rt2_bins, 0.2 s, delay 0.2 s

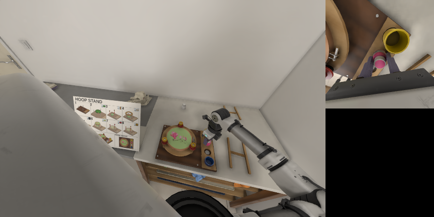R 688 47 47, 0 -1 -100, 94 -33 1, 37. Base. Camera 236 51 650, 58 45 -68, 61 -79 0

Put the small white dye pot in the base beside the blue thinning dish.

0 128 128 130 128 128 128 133 128 128 128
